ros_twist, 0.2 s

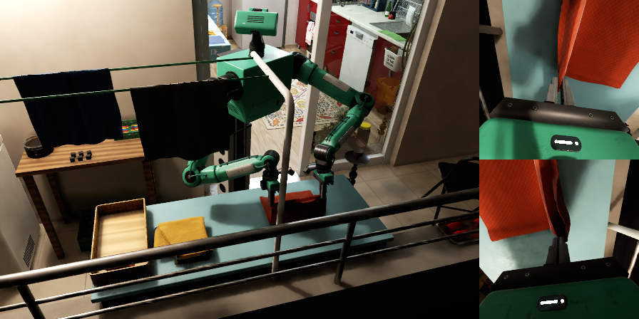R 452 -249 921, 22 -11 -97, 88 -41 24, 1. L 560 -25 918, 21 -10 -97, -88 42 -24, 8. Base. Camera 1280 -1139 2013, -62 53 -58, 64 77 1

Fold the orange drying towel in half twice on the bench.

right_twist: {linear: {x: -0.108, y: 0.058, z: 0.007}, angular: {x: -0.12, y: -0.30, z: -0.01}}
right_gripper: {position: 0.000}
left_twist: {linear: {x: -0.110, y: 0.063, z: 0.009}, angular: {x: -0.11, y: -0.31, z: 0.00}}
left_gripper: {position: 0.007}
cmd_vel: {linear: {x: 0.000, y: 0.000}, angular: {z: 0.00}}
